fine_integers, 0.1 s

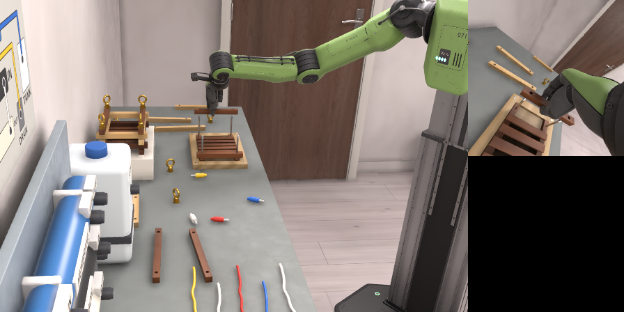R 408 -641 120, -5 -4 -100, -57 -82 6, 12, tips 14 36 124, 22 63 127, 5 63 127, -10 40 66. Base. Camera 1527 673 784, -62 -66 -43, -74 67 5
40750,-64075,11996,29471,-9162,-585,1213,1438,3562,12416,2193,6281,12657,469,6269,12718,-1006,4034,6631,0,0,0

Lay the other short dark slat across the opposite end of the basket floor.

40759,-64106,11329,29498,-9052,-596,0,1471,4262,12222,2168,5940,12577,455,5952,12542,-1007,4034,6640,-1,0,1
